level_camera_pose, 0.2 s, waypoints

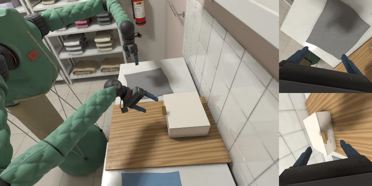R -19 611 543, 76 65 1, -65 76 -1, 93. L -112 564 918, 0 100 0, 48 0 -88, 110. Camera 750, -8 69 72, 99 12 0
R495653386576565501435576499093 L472641479500600500548500412110

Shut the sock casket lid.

R490644386568574501426568499110 L472641480
